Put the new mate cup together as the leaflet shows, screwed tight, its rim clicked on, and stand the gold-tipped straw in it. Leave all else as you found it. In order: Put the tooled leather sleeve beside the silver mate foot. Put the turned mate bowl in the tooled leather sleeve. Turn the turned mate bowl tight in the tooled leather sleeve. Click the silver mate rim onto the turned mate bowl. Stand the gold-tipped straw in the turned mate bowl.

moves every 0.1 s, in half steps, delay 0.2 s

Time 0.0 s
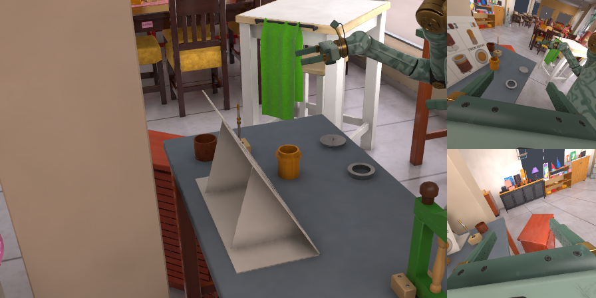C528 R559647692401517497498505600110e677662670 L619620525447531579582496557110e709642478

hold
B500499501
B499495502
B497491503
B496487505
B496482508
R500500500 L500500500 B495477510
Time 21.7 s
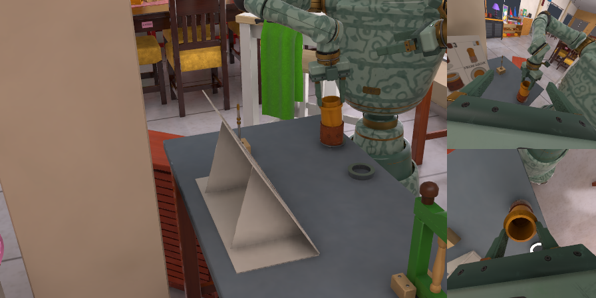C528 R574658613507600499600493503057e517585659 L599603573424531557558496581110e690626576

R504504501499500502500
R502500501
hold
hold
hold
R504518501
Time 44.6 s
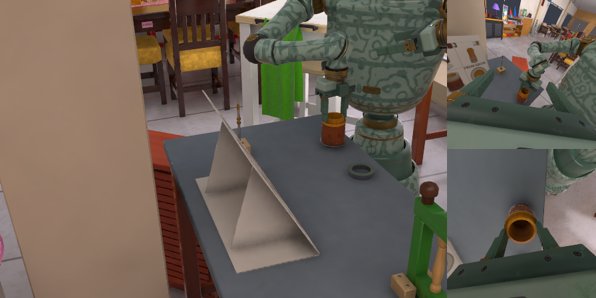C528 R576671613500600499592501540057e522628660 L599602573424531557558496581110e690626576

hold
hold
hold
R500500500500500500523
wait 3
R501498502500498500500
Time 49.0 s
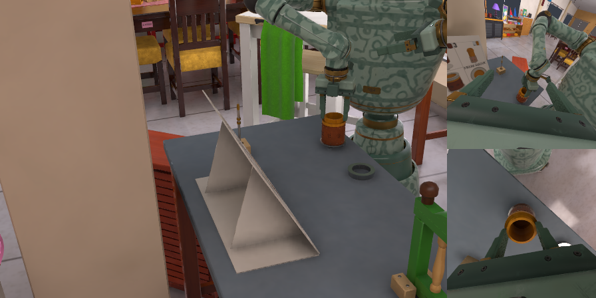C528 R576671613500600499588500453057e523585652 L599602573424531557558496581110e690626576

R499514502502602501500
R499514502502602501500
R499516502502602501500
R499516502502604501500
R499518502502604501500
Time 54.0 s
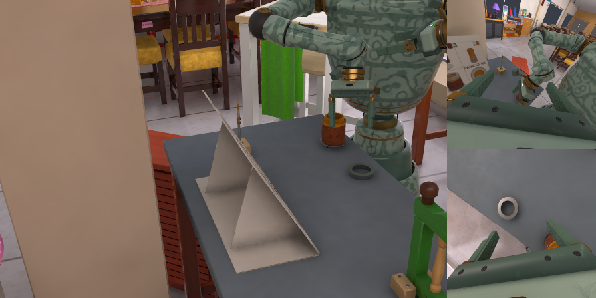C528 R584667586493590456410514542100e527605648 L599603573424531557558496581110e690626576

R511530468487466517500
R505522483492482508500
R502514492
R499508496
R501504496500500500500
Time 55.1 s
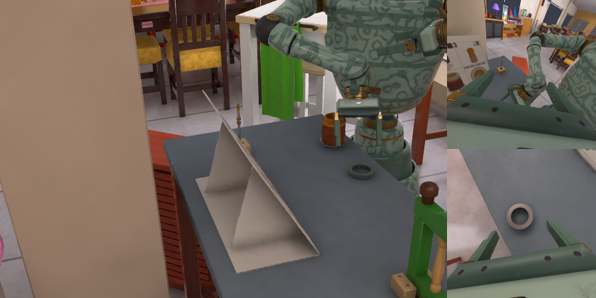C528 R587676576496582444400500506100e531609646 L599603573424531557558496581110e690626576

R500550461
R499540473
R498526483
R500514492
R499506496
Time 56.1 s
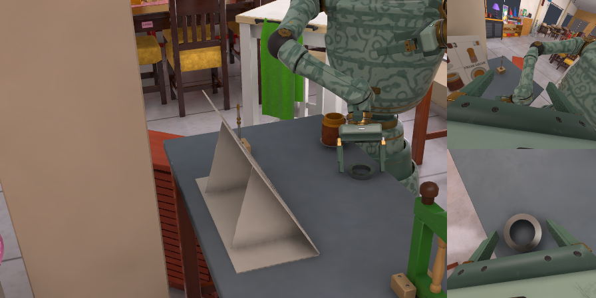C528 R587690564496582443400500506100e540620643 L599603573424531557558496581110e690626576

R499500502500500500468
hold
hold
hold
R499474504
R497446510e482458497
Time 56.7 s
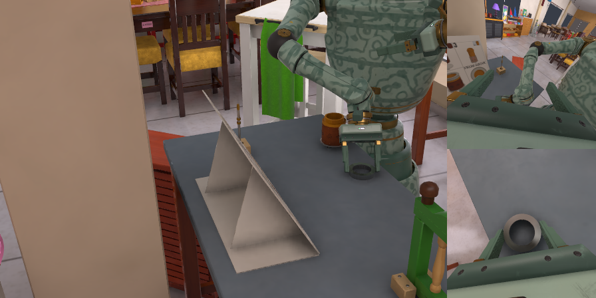C528 R587690564496582443400500506073e540620643 L599603573424531557558496581110e690626576

R496424532500498500500
R493416558502492501500
R488418579502484501500
R484428593502478501500
R480442600501474498500
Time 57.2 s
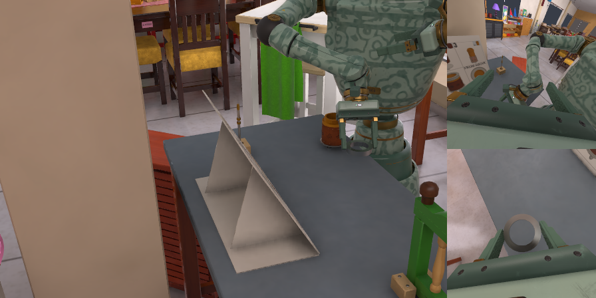C528 R586673573499582442400500502073e532609645 L599603573424531557558496581110e690626576

R479456604501470498500
R476472607502468501500e432468577
R477486606502468501500
R480502584502474499500
R485512558502482499500
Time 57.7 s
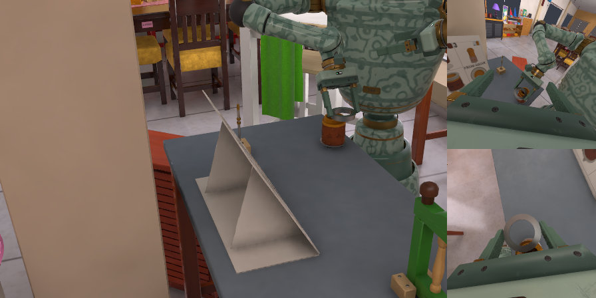C528 R580660601514582444403499476073e512598663 L599603573424531557558496581110e690626576

R491514535500490500500
R495512517500496500500
R498510508
hold
R500502500
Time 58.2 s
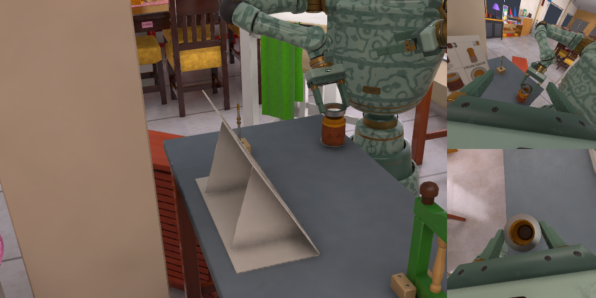C528 R577663613520582446406500465073e504599675 L599603573424531557558496581110e690626576

hold
hold
hold
R497504495504500491500
R494508490507500479500
R496510493508500477500
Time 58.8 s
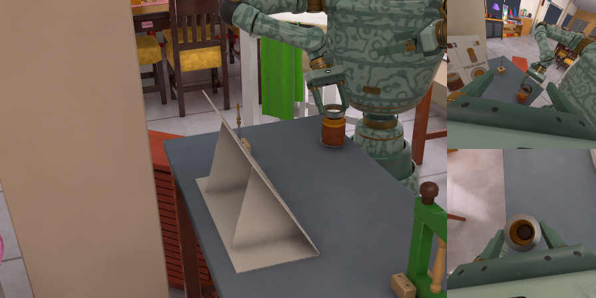C528 R576664613520582446406500465073e504599676 L599603573424531557558496581110e690626576

R498508499506500483500
R504504501503500490500
R505502503
R507500504e501496496
R507500504499500502500
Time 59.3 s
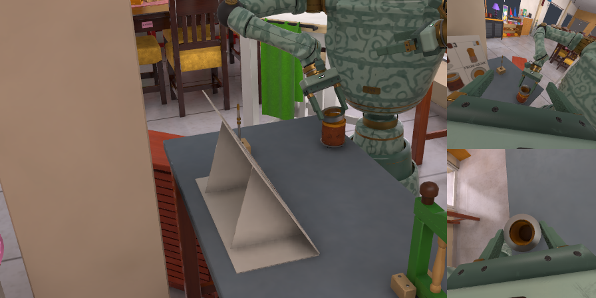C528 R576667611533581452408517465073e502602680 L599603573424531557558496581110e690626576

R508500502496500507500
R507502504494500515500
R505504503493500519500
R503506503495500517500
R501506502497498512500
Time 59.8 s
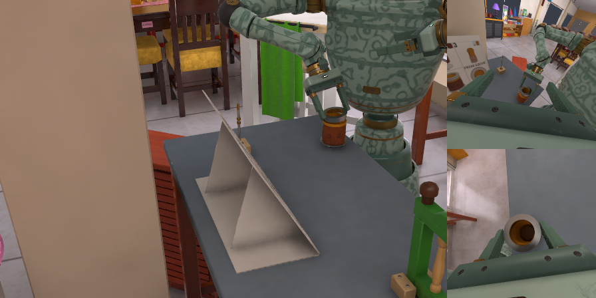C528 R577667612528581449407510465073e504602678 L599603573424531557558496581110e690626576

R498508499498498508500
R498508499
R499508502500500500513
R499506502
hold
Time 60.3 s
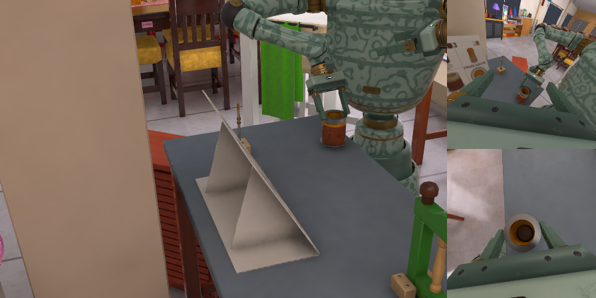C528 R577669612520582447407500464073e505602674 L599603573424531557558496581110e690626576

hold
hold
hold
R501482498
R501466496
R501474498
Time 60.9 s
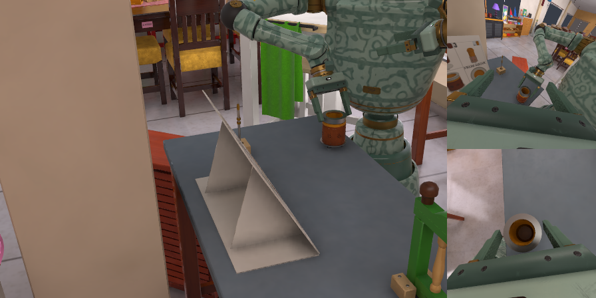C528 R577670612520582447407500464086e505603674 L599603573424531557558496581110e690626576

hold
R500498500
R500500500500500500464
hold
hold
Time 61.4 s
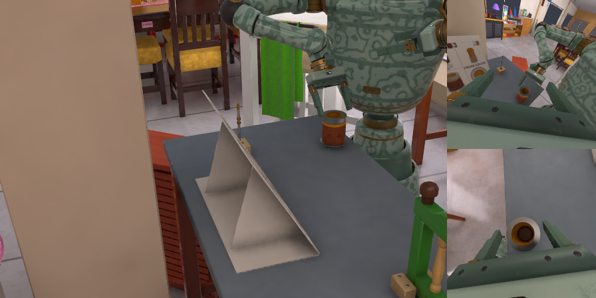C528 R577665611520582447407500464086e505600674 L599603573424531557558496581110e690626576

hold
hold
R500506500
R502512501
R502514501
R502518501e503506495
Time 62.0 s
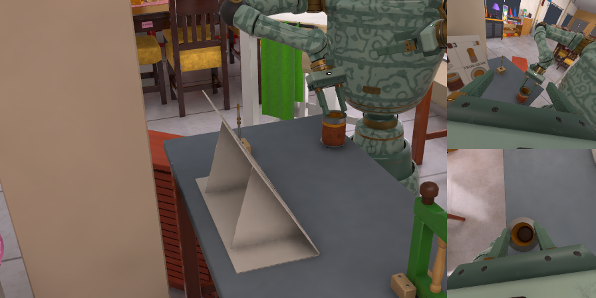C528 R577665611520582447407500464050e505600674 L599603573424531557558496581110e690626576

R500522500
R500524500
R500524500
hold
hold
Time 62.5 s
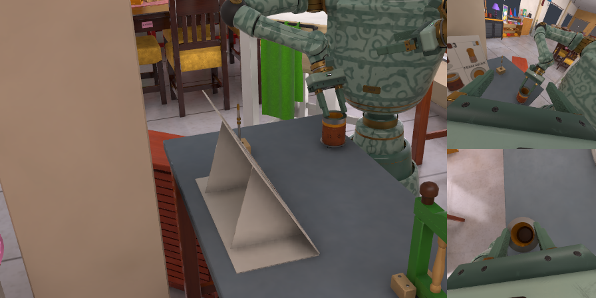C528 R577666611520581445407499464050e505601674 L599602573424531557558496581110e690626577

R498496506
R493468511504502501500
R474454506500510500500
R448460503496518499500
R418472497494528498500e476484562
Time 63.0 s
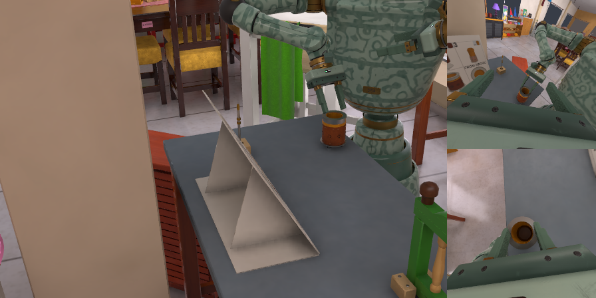C528 R576662612519582446406500466050e505599675 L599603573424531557558495581110e690626576

R392478493495538497500e475486574
R384482494497542497500
R379482495498542499496
R379480495500542500500
R377478497500542500500
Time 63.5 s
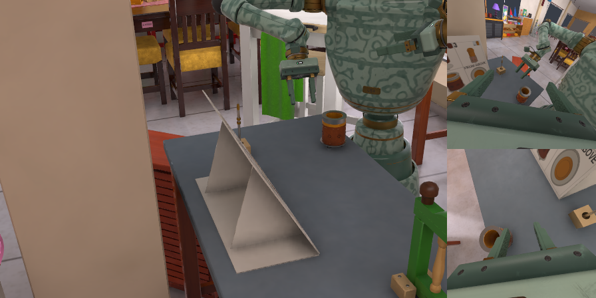C528 R549655611503579439400501497050e498595693 L599603573424531557558496581110e690626576

R379476497502540501500e495486542
R382476500503536503500e498482531
R399478500503530503500
R416480499503522503500
R442486499501512502500
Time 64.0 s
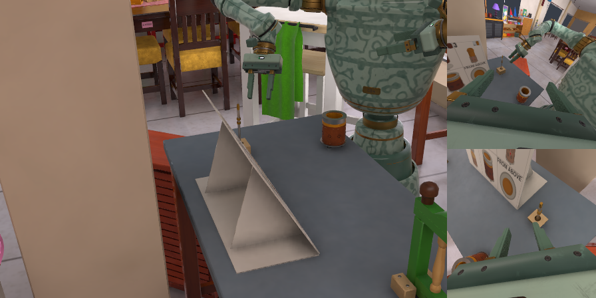C528 R516649611481580443406501533046e497592706 L599603573424531557558496581110e690626576

R468492498
R484496498
R492500498
hold
hold
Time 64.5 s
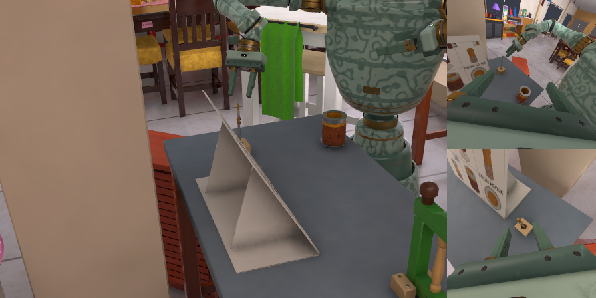C528 R505647610476580446408500540046e497592709 L599603573424531557558496581110e690626576

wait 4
R502498501
hold
hold
hold
R500524484
R498550467
R494560461
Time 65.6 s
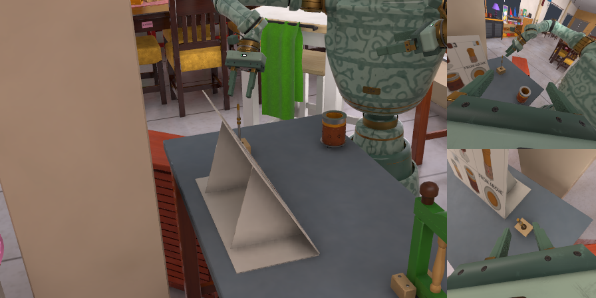C528 R505647610476580446408500540046e497592708 L599603573424531557558496581110e690626576

R489554464
R488540474e504512468
R494524484
R496512491
R497508495
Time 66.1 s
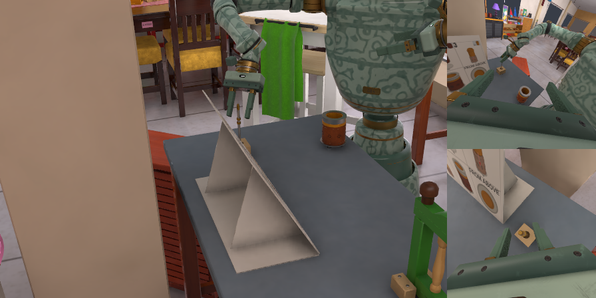C528 R503660601476581446408500540046e497597698 L599603573424531557558496581110e690626576

hold
hold
R502498501500500500460
R500500500500500500460
R500500500500500500463
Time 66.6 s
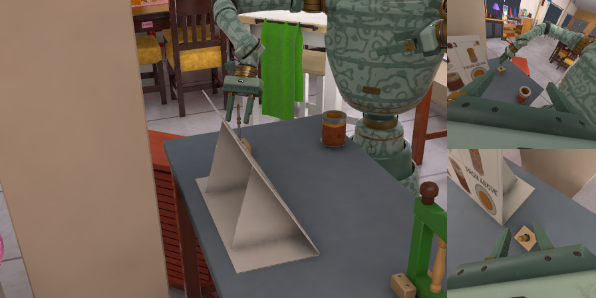C528 R502663599476581446408500540046e498598696 L599603573424531557558496581110e690626576

hold
hold
hold
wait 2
R499478502
R499458502
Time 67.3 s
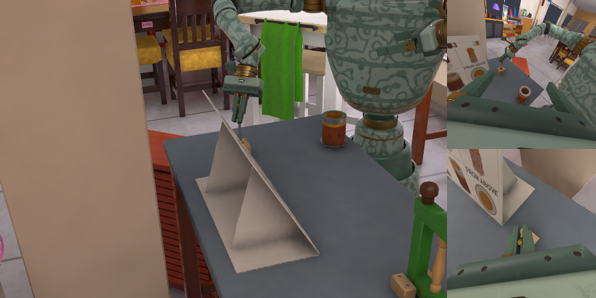C528 R502663599476580446408500540007e498598696 L599603573424531557558496581110e690626576

R502450501
R502452501
R500454500
R504454501500498500500
R523458506500490500500
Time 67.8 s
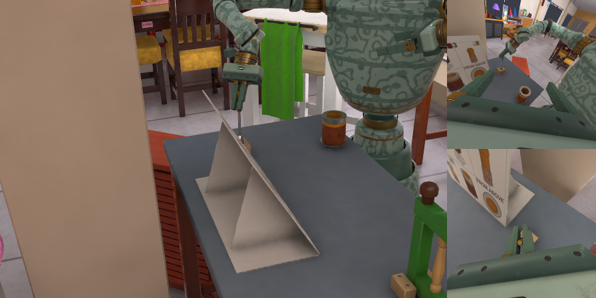C528 R502652599476581446408500540007e497594698 L599603573424531557558496581110e690626576

R546466512500480500500
R575470522500466500500
R598474530501454498500e500484523
R611476533501450498500
R613476534501450498500
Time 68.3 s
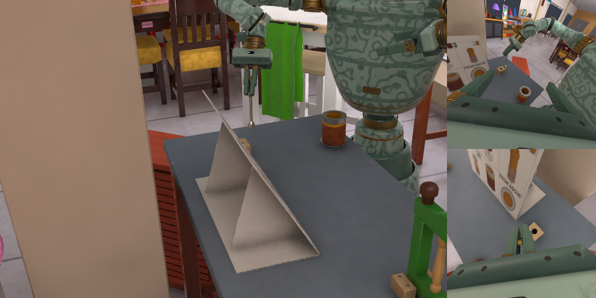C528 R515642603487581442402499521007e497590702 L599603573424531557558496581110e690626576

R616474532501450498500
R616470532501452498500
R608470530501458498500
R601472526498464499500
R574482517500476500500e504480476
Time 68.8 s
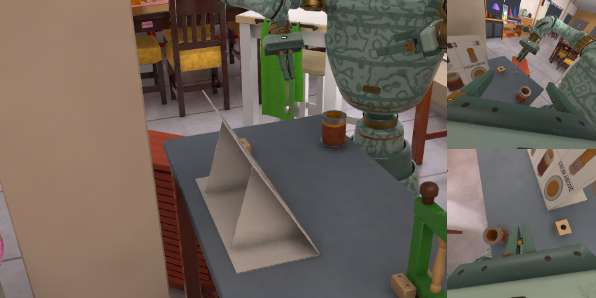C528 R545635611514581443403500476007e498586704 L599603573424531557558496581110e690626577

R549490509501486498500
R531494502
R516496500
R508498502
hold
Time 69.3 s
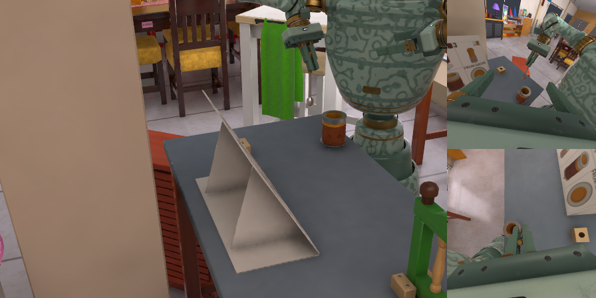C528 R561631614523581445408500461007e499583698 L599603573424531557558496581110e690626576

hold
hold
R531498492
R563502481500498500500
R574518478
R567534480
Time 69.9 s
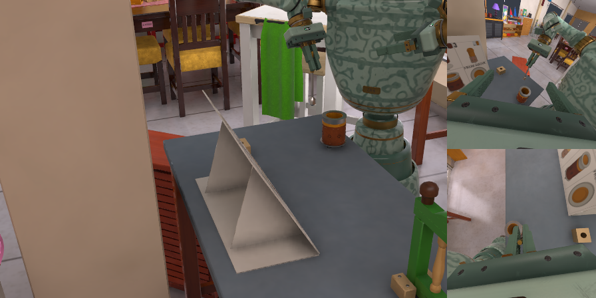C528 R564631614523580445408500461007e500582694 L599602573424531557558496581110e690626576

R544548489
R522560495e511526466
R506564500499500502500
R501562502
R499546502500500500500
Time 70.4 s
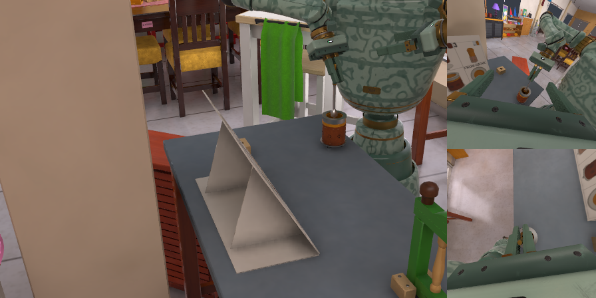C528 R578642609524580446408500460007e505585677 L599603573424531557558496581110e690626576

R499530502
R499518502
R499510502500500500533
R500504500
hold
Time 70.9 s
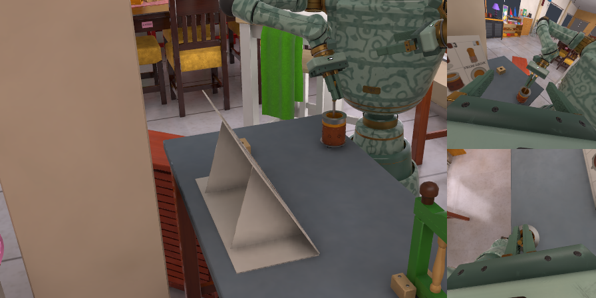C528 R578653609524581446408500460007e505592675 L599603573424531557558496581110e690626577

hold
R501500502
hold
hold
hold
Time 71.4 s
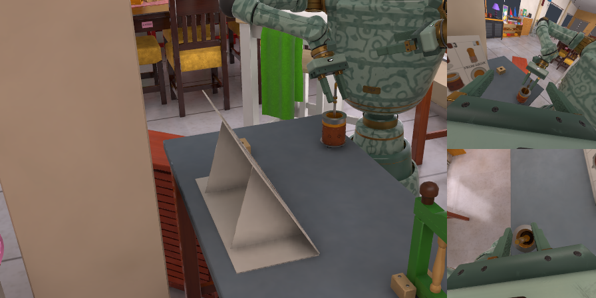C528 R578654609524581446408500460040e505593675 L599603573424531557558496581110e690626577

R494472517
R486440531
R485412533
R489398526e495432544
R496404514
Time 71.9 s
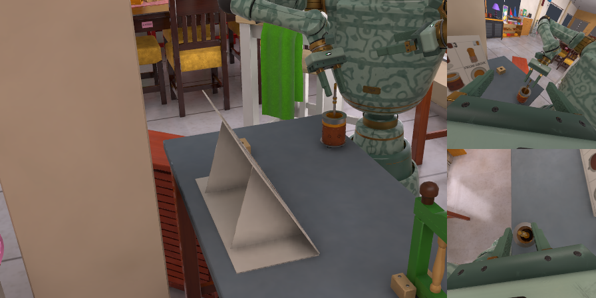C528 R577648612524581446408500460040e503589679 L599603573424531557558496581110e690626577

R501416504
R500438500
R500462500
R500482500
hold
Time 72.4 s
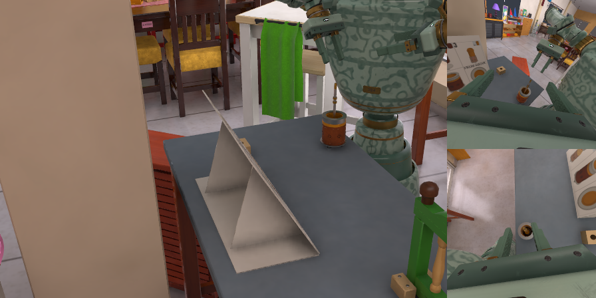C528 R575625616523581446408500460040e503576687 L599603573424531557558496581110e690626577

R502498501
hold
hold
hold
hold
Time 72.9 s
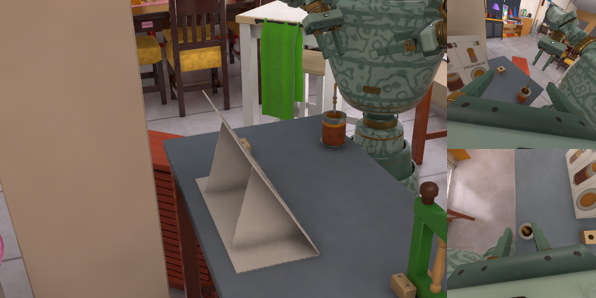C528 R575623616523581446408500460040e503575688 L599603573424531557558496581110e690626577

hold
hold
hold
hold
hold
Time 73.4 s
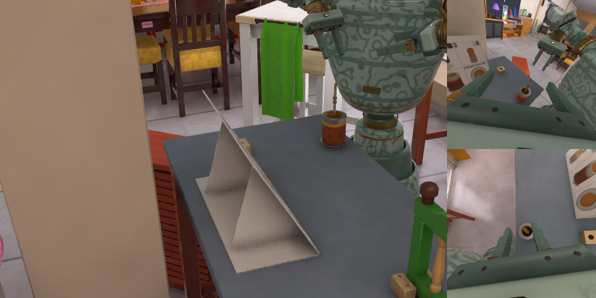C528 R575623616524581446408500460040e503575688 L599603573424531557558496581110e690626577

done
